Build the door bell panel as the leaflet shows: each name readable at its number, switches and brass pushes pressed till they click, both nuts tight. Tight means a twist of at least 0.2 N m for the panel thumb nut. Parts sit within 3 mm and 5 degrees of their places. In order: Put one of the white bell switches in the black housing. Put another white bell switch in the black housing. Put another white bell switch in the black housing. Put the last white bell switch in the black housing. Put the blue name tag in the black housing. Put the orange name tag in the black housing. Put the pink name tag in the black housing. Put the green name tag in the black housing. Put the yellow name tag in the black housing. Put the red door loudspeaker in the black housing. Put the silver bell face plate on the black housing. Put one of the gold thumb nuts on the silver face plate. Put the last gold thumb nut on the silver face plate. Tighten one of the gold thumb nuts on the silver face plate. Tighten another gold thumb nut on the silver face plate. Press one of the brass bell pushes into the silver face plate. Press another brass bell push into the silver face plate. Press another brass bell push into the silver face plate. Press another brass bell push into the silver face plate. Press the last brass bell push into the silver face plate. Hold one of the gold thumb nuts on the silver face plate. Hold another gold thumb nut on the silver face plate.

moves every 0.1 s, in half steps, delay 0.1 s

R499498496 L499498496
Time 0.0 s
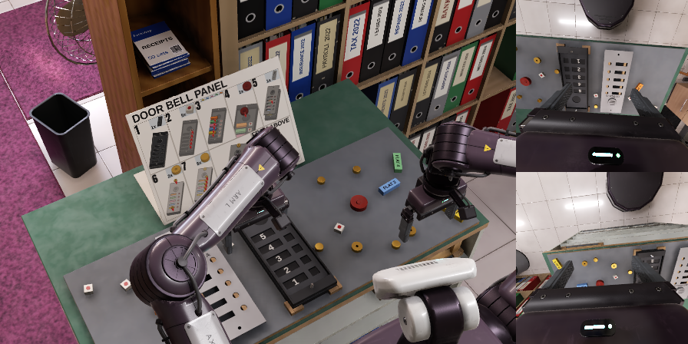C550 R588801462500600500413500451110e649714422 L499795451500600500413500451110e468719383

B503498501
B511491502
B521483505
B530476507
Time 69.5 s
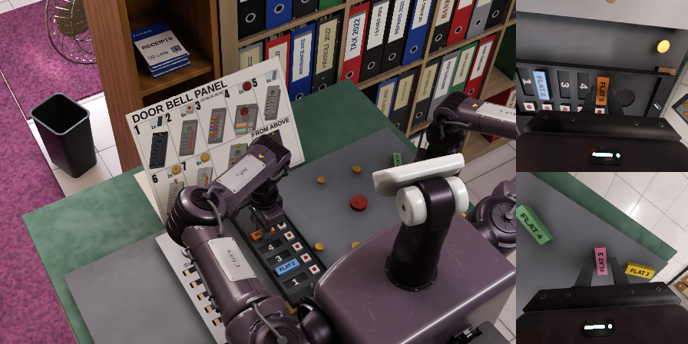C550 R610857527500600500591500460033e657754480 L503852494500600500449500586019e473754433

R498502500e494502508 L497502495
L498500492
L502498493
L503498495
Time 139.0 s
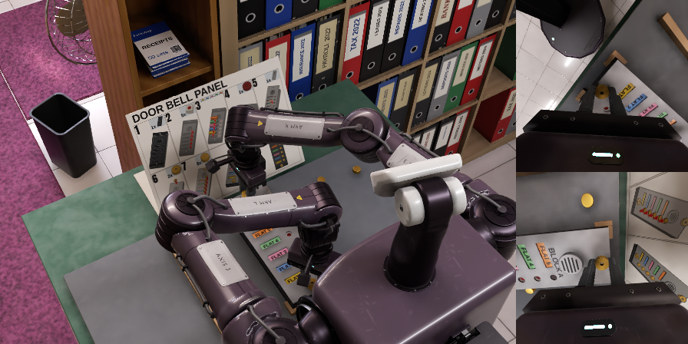C550 R494849521500600500468500595024e555757484 L531850456500600500419500559026e469751430

R501500498500614502500 L500498498500612500500
R503500497500612500500 L500498498500614500500e511466503
R501500498502612500500e491508490 L500498498500612500500
R501500498500614500500 L500498498500612500500
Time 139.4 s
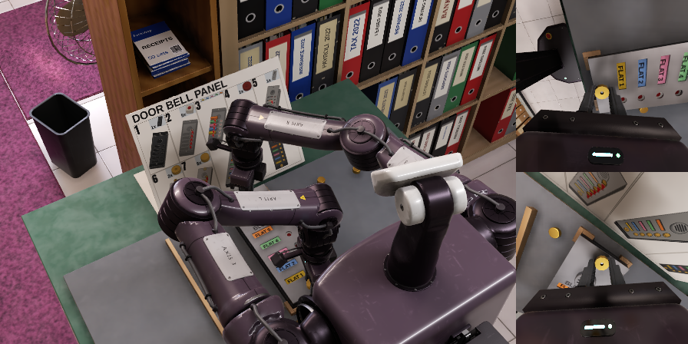C550 R494849521500600500561500580024e555759483 L531850456500600500504500600025e472744431

R501500498500614500500e494502493 L500498498500612500500e518464506
R501500498502614500500 L500500498500614502500
R501500498502612500500e494504493 L500500498502614501500
R501500498502612500500 L500500498500612500500e521466501
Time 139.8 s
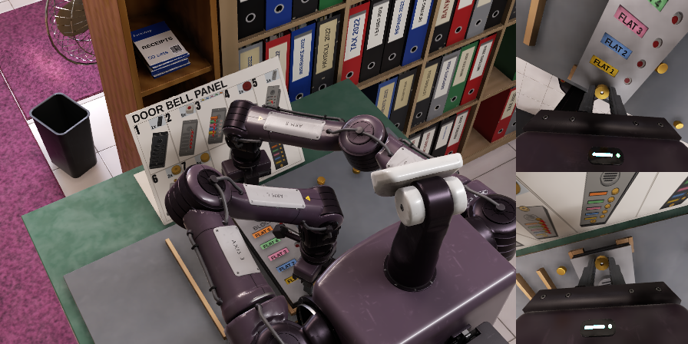C550 R494849520500600500599500516024e555759483 L531850456500600500572500569025e477736432

R503500497502612500500e494504493 L500500498500612500500
R503500497502614500500 L500500498500612500500
R503500497500614500500e494506493 L500500498500612500500
R503500497500612500500e495498495 L500500498500612500500
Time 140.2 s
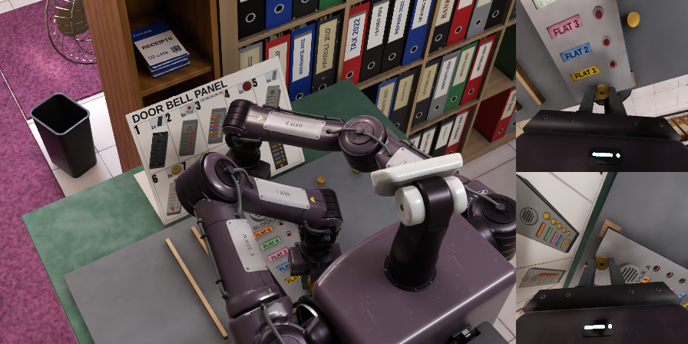C550 R493849521500600500568500427024e555760483 L531850456500600500598500480025e483729432

R503500497500612500500 L500500498500612500500e518482499
R503500497500612500500e494506493 L500500498500612500500e504494501
R503500497502612500500e494500493 L500500498500614500500e502500500
R503500497502614500500e494504493 L500500498500614500500e496504501
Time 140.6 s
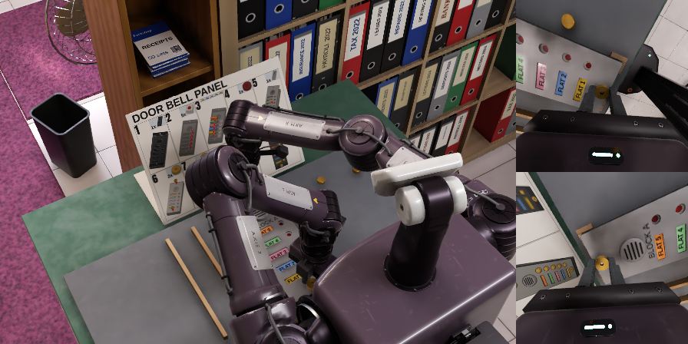C550 R493849521500600500488500401024e555759483 L531850456500600500547500412025e485726432

R503500497500612500500e492506494 L500500498500612500500e494506501
R503500497500612500500e492504494 L500500498500612500500e500500500
R503500497500612500500 L500500498500612500500e500500500
R503500497500604500500e494508493 L500500498500604500500e502496501
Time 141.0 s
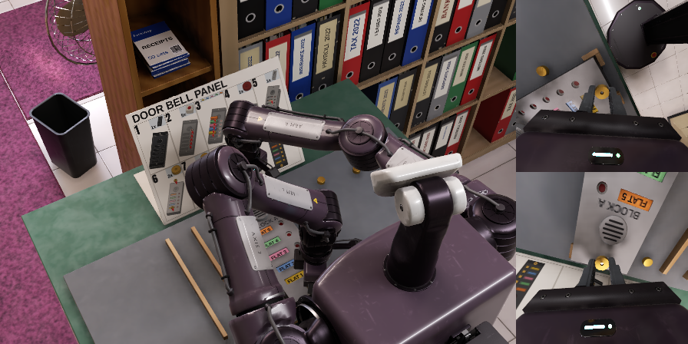C550 R493849521500600500417500444024e554760483 L531850456500600500464500407025e485726432

R503500497500586500500 L500500498500586500500e496504501
R503500497500560500511 L500500498500560500510
R503500497500528500500 L500500498500528500500e496504501
hold
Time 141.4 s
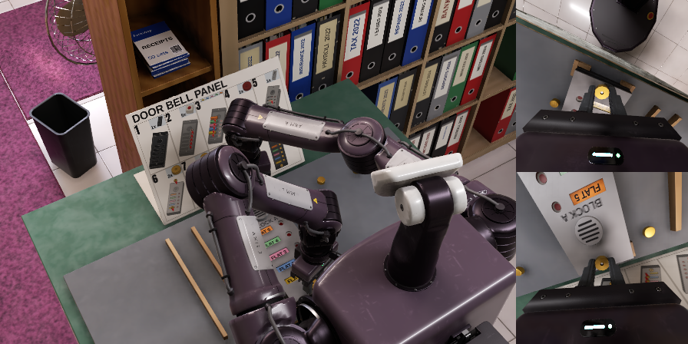C550 R493849521500600500403500477024e554761482 L531850456500600500433500425025e485726432

hold
hold
L501498498
R504496493502486500500 L503498497500486500500
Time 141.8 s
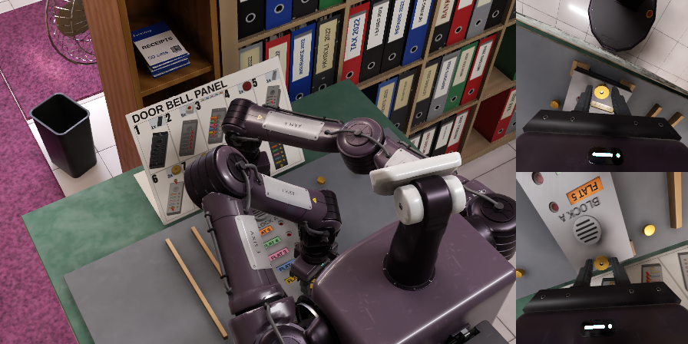C550 R493850521500600500403500477035e554761482 L531850456500600500433500425035e485726432

R504498493500460500500 L501498498500460500500
R505498495500432500500 L500498498502432500500
R505498495500406500500 L501500498502406500500
R505498495500392500500 L501500498500392500500
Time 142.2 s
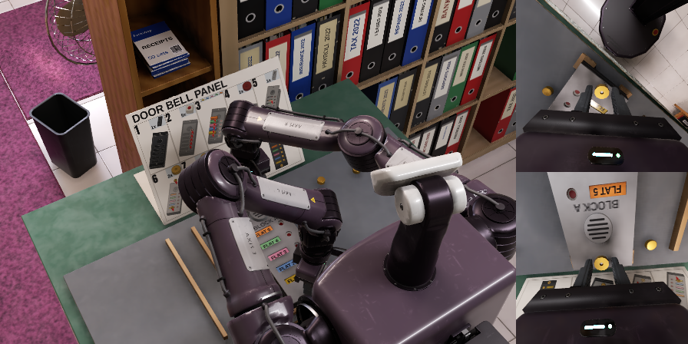C550 R493850521500600500425500433035e554759483 L531850456500600500477500403035e481731432

R503498495500388500500e498478500 L502498500500388500500
R505498495500388500500 L501498498500388500500e475534498
R505496497500388500500e495488495 L501498496500388500500
R503496497500388502500e497504497 L501500498500388500500
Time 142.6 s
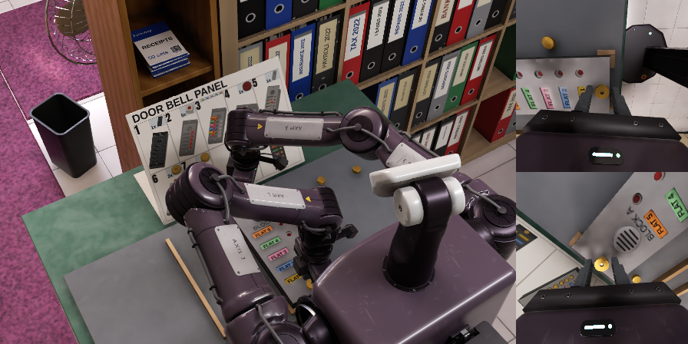C550 R493849521500600500513500401035e555753484 L531850456500600500568500426035e475738432

R505502495500388500500e495510495 L501502498500388500500
R504498499500388500500e492506494 L500498500500388500500
R501500498500388500500e490510492 L500500498500388500500
R501498496502388500500e490508494 L501498498500386500500
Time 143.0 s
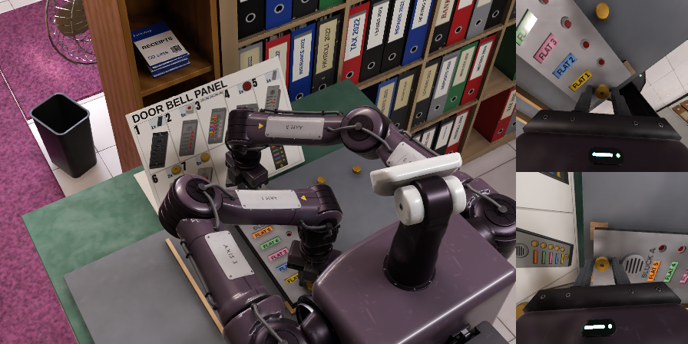C550 R493850521500600500578500437035e555754484 L531850456500600500600500493035e471746431

R503498495502388500500e492506494 L501498498500388500500
R505498495500388500500e497506495 L501500498500388500500
R503498497500388500500e495508495 L501500498500388500500e492524500
R503498497500388500500e492510494 L502500500500388502500e501504498
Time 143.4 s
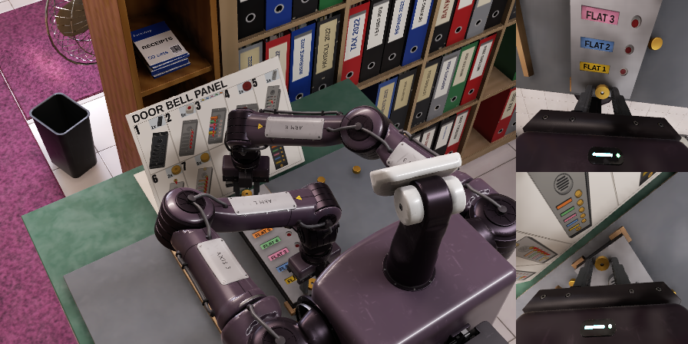C550 R493850521500600500598500519035e555754484 L531850456501600500570500572035e469753430

R503498497500388500500e491506496 L502498500500388500500e504500499
R503498497500386500500e494506493 L501498498500386500500e499498502
R503498497500386500500e494506493 L501500498500386500500e499500502
R503498495500388500500e495508495 L501500498500388500500e499496502
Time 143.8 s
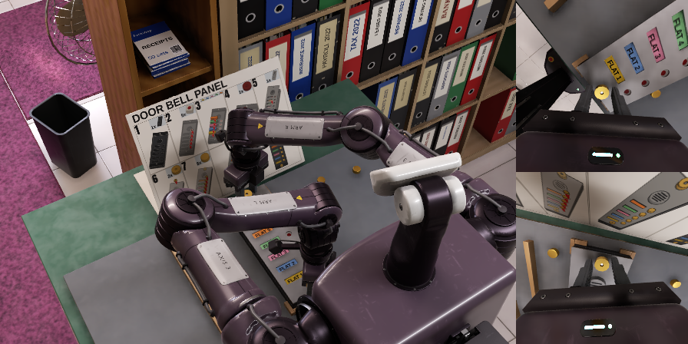C550 R493850521500600500549500587035e555754484 L531850456500600500490500599035e469752430

R503498497500388500500e494506493 L500498498500388500500
R503498497500388500500e492506494 L500498498500388500500e501500498
R503498495500388500500e493508496 L501500498500388500500e500502498
R505500495500396500500 L501498498500396500500
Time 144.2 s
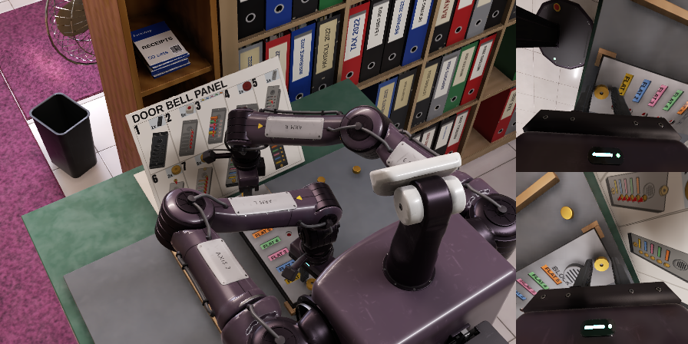C550 R493849521500600500465500594035e555753484 L531850456500600500418500557035e469753430

R505498497500414500500 L501498498500414500500e498498499
R503496497500442500500 L500500498500440500500
R503498497500474500500 L501500498500474500500e500496500
hold
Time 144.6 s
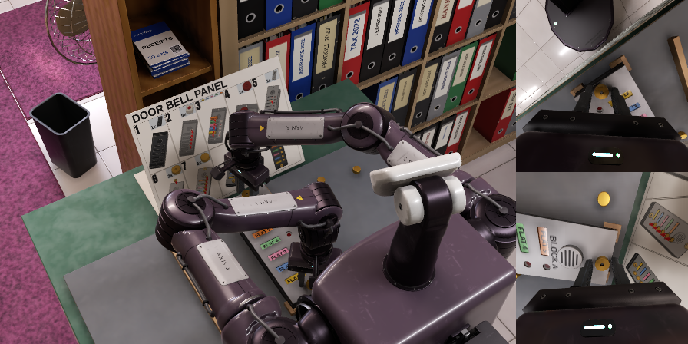C550 R494849521500600501427500569035e556751484 L531850456500600500401500514035e469753430

L501498498500500500500
R501498496500500500500
hold
hold
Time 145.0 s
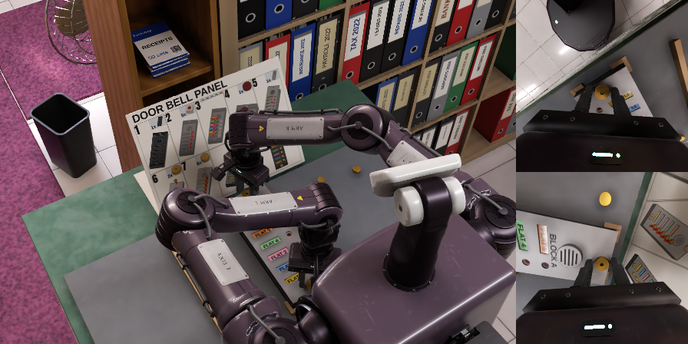C550 R493849521500600500427500568035e555751484 L531850456500600500401500514035e469753430

R503498497500500500465 L500498500500500500465
hold
hold
L501500498
hold
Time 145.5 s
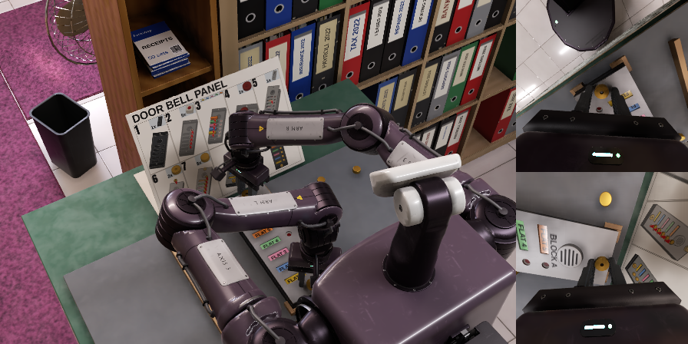C550 R493849521500600500427500568025e555751484 L531850456500600500401500514029e469753430

hold
R503498497500514500500 L500500498500514500500
R503498497500540500500 L500500498500540500500
R503498497500570500500 L500500498500568500500
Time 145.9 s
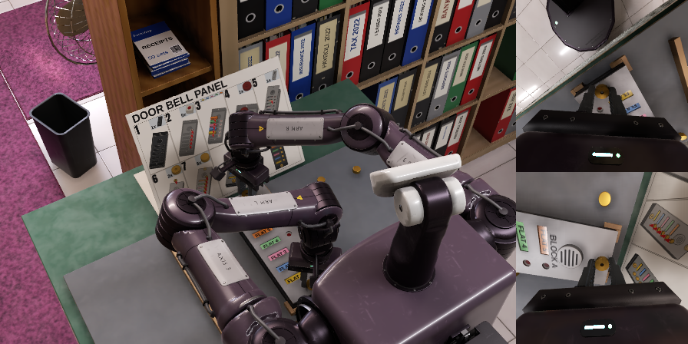C550 R493849521500600500433500574025e555752484 L531850456500600500403500522026e469752430

R503498497500594500500 L500500498500594500500e509470504
R503498497500608500500 L500500498500608500500
R503500497500612500500 L500500498500612500500
R503500497500612500500 L500500498500614500500e513464503
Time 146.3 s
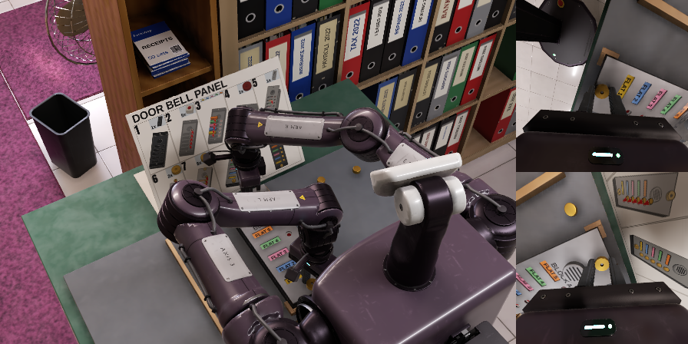C550 R493849521500600500501500600025e555757484 L531850456500600500442500582026e472745431

R503500497500612500500 L500500498500612500500
R503500497500612500500e491516490 L500500498500612500500
R503500497500612500500 L500500498500612500500
R503500497500612500500e495504495 L500500498502614500500e523464502
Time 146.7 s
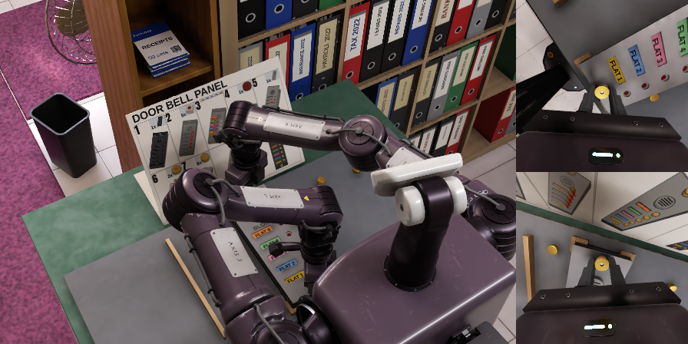C550 R493849521500600500577500564025e554760483 L531850456500600500525500597026e476738432

R503500497502612500500 L500500498502614500500
R503500497502612500500e494504493 L500500498502612501500
R503500497500612500500e495500495 L500500498502612500500
R503500497500612500500 L500500500500614500500
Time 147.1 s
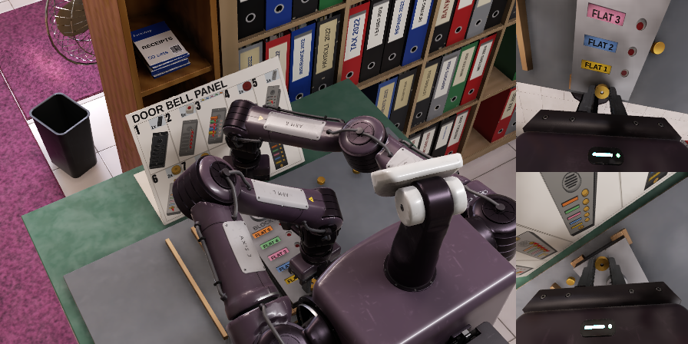C550 R493849521500600500599500483025e555760483 L531850456500600500590500543026e482729432

R503500497500612500500e494506493 L500500500500612500500
R503500497500614500500e495500495 L500500500500612500500e513488501
R503500497500612500500e492502494 L500500500500612500500e496504501
R503500497500612500500e494502493 L500500500502612500500e491508498
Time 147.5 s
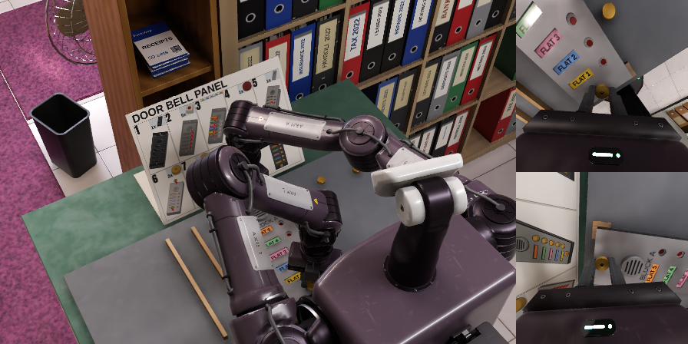C550 R493850521500600500551500414025e555760483 L531850456500600500591500459026e485726432

R503500497500612500500e494502493 L500500500502612500500e502500500
R503500497500612500500e492504494 L500500500500612500500e502500500
R503500497500612500500 L501500498500614500500e498506500
R503500497500612500500e492506494 L501500498500614500500e500502500
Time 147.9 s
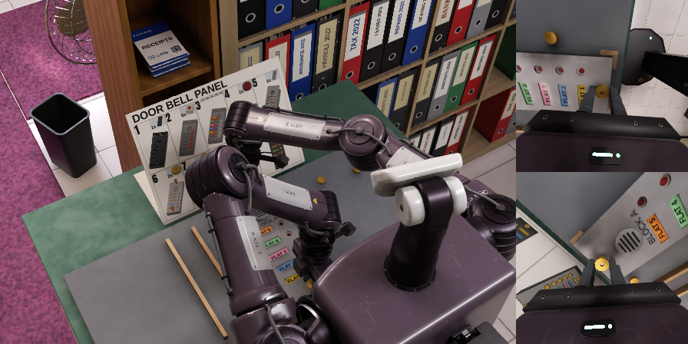C550 R493850521500600500457500410025e554760483 L531850456500600500517500401026e485726432

R503500497500614500500 L501500498500614500500e499504502
R503500497502604500500 L501500498500604500500e496506501
R503500497502586500500 L501500498500586500500e496506501
R503500497500558502510 L501500498500560500510
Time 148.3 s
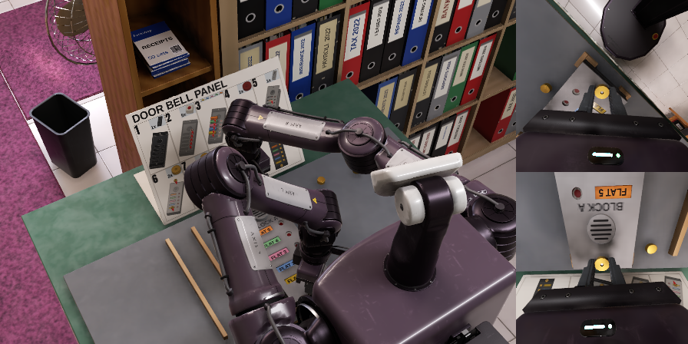C550 R493850521500600500409500459025e554762482 L531850456500600500449500414026e485727432

R503500497500528502500 L501500498500528500509
hold
hold
hold
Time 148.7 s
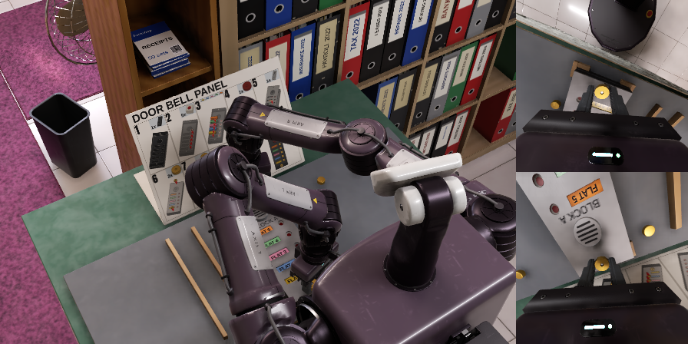C550 R493850521500600500402500478035e555762483 L531850456500600500433500426036e485726432

hold
R502496493500486500500 L501498498502486500500
R502496493500458500500e490492492 L500498498502458500500
R503498495502430500500 L500500498500430500500
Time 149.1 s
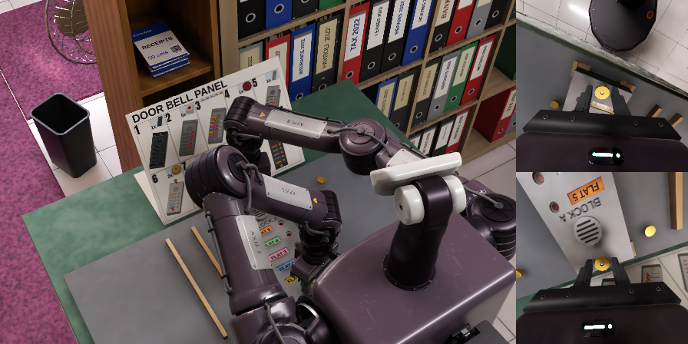C550 R493850521500600500407500463035e554761483 L531850456500600500445501417035e484727432

R505498497502406500500 L500500498500406500500
R505498495500392500500 L500500498500394500500
R505498497500390500500 L501498498500388500500
R505498497500388500500 L501498498500386500500
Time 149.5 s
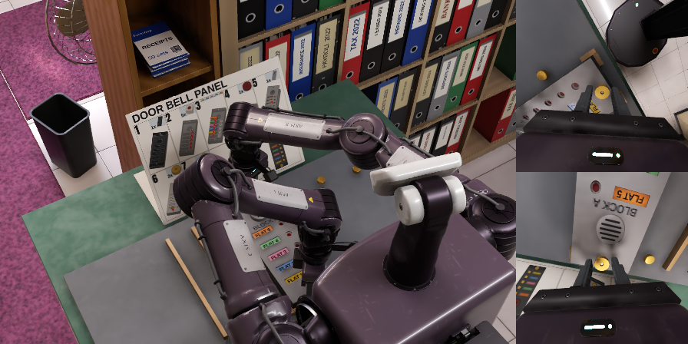C550 R493850521500600500450500413035e555758484 L531850456500600500509500400035e478735432

R505498495500388500500 L501500498500388500500
R503498495500388500500 L501500498500388500500
R503498497502388500500e492496494 L501500498500388500500e485532498
R503498497502388500500e494506493 L500498498500388500500
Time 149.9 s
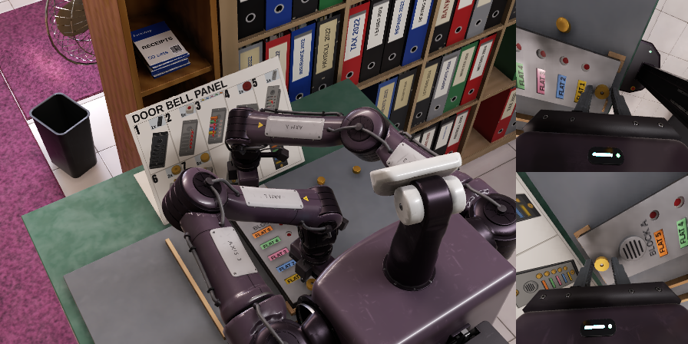C550 R493850521500600500544500410035e555754484 L531850456500600500588500452035e473743432

R503498497500388500500e492506494 L501498498500388500500
R503498497500388500500e494506493 L501500498500388500500
R503498495500388500500e492506494 L501500498500388500500
R503498495500388500500e492508494 L502500500500388500500
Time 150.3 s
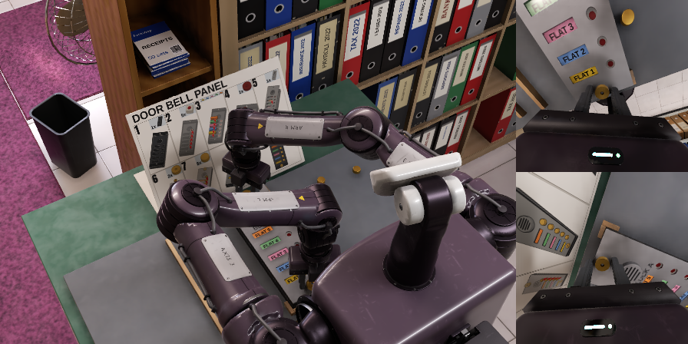C550 R493850521500600500594500465035e555754484 L531850456501600500597499525035e470750430

R503498497500386500500e492506494 L501498498500386500500e492524500
R505498497500386500500e495506495 L500498498500386500500e500504500
R503498495500388500500e492508494 L501500498500388500500e499500502
R503498497500388500500e492510492 L501500498500388500500e501498504
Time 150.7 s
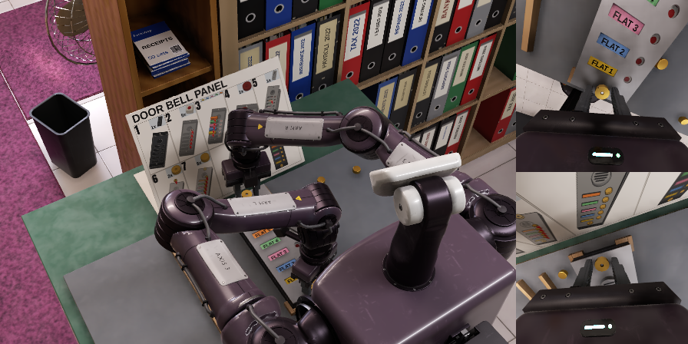C550 R493850521500600500587500549035e555754484 L531850456500600500543499590035e469753430

R503498497500388500500e492508494 L501498498500388500500
R503498495500388500500e494504493 L501498498500388500500e499500502
R503498495500388500500e494506493 L501500498500388500500e499500502
R503498497500388500500e492508494 L502498500500388500500e501494504
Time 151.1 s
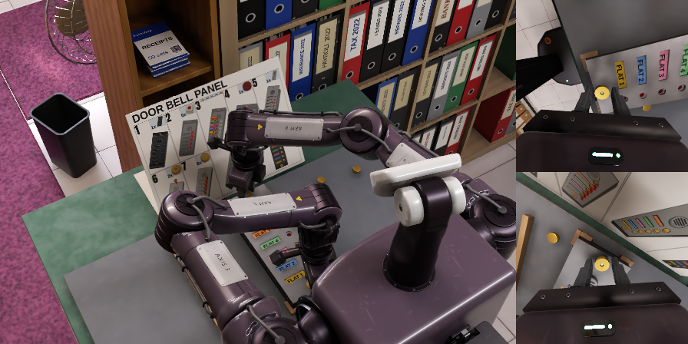C550 R493850521500600500519500598035e555754484 L531850456500600501459499591035e469753430

R505500497500388500500e495508495 L500500498500386498500e498502499
R503498497500396500500e492508494 L500498498500396498500
R503498497500414500500 L500498498500414500500e496512499
R503498495500440500500e495504495 L501500498500440500500e505492503
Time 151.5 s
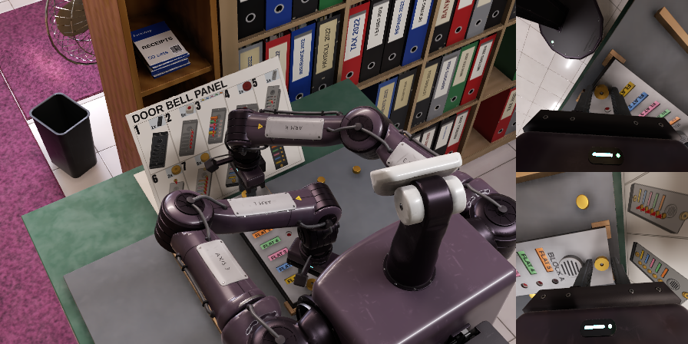C550 R493850521500600500436500577035e555753484 L531850456500600500403500526035e468754430

R503498497500472500500 L501500498500472500500
hold
hold
hold
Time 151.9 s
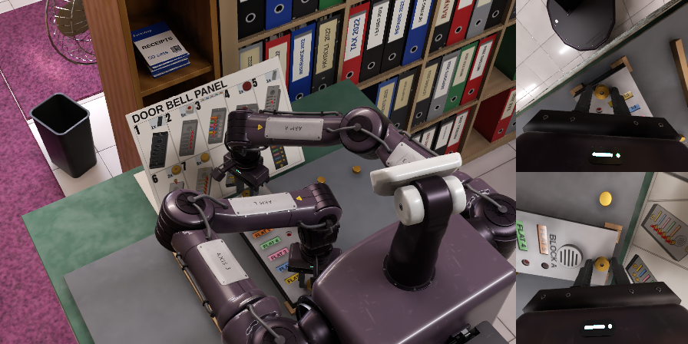C550 R493850521500600500427500568035e555753484 L531850456500600500401500514035e469753430

R503498497500500500465 L501498498500500500465
hold
hold
hold
hold
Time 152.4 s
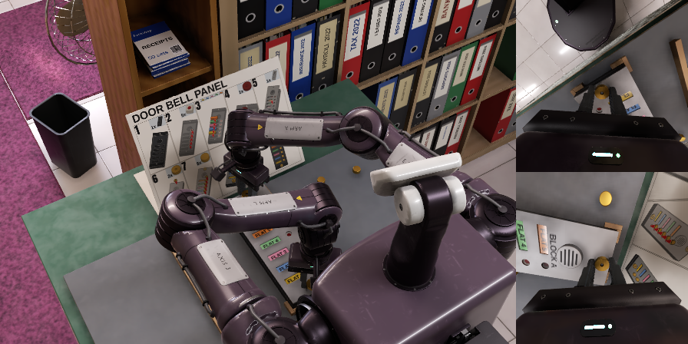C550 R493850521500600500427500568026e555754484 L531850456500600500401500514026e469753430

hold
R503498497500514502500 L500500498500514500500
R503498497500540502500 L500500498500540500500
R503498497500570500500 L500500498500570500500e507480502
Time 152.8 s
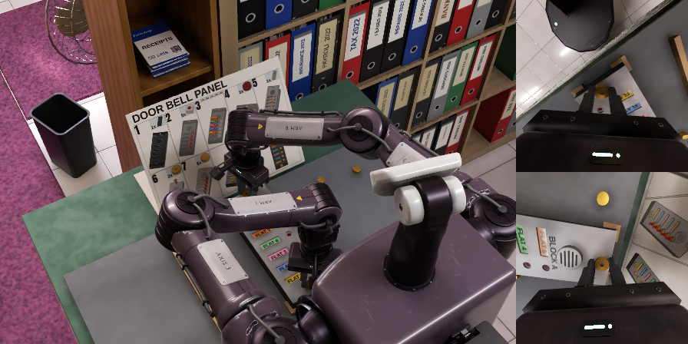C550 R493850521500600500443500582026e555754484 L531850456500600500406500535026e469752430

R501498498500594500500 L500500498500594500500
R501498498502608500500 L500500498500608500500e514468505
R503498497502612500500 L500500498500612500500
R503498497500612502500 L500500498500612500500
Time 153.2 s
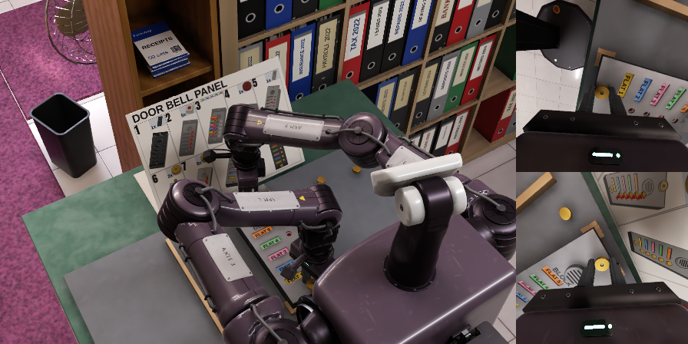C550 R493850521500600500522500598026e554759483 L531850456500600500462500592026e472745431

R503498497500612500500e494508493 L501500498500612502500e518466506
R503498497502612500500 L500500498500612502500
R503498497502612500500e494506493 L500500498500612500500e519464503
R503498497502612500500 L500500498502614500500
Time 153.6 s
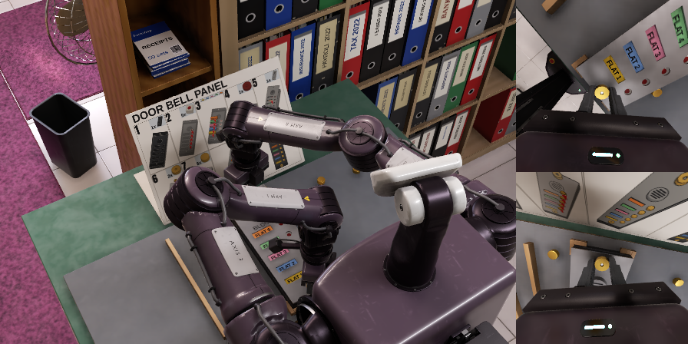C550 R493850521500600500583500556026e555760483 L531850456500600500535500594026e476737432

R503498497502612500500e492506492 L500500498502614500500
R503498497502614500500e494500493 L500500498500612500500
R503498497500614500500e493498496 L500500498500612500500
R503498497500612500500 L500500498502612500500
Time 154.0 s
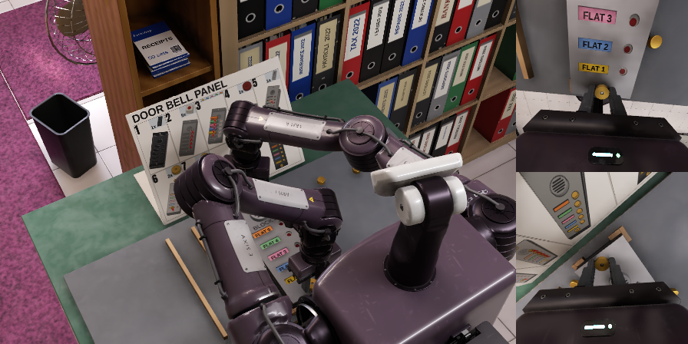C550 R493850521500600500593500462026e555760483 L531850456500600500597500523026e482730432

R503498497500612500500e492506492 L500500498502612500500e518482499
R503498497500612500500e492502494 L500500498500614500500e515488500
R503498497500612500500e492502492 L500500498500614500500e506498499
R503498497500614500500e492504492 L500500498500612500500e496506499
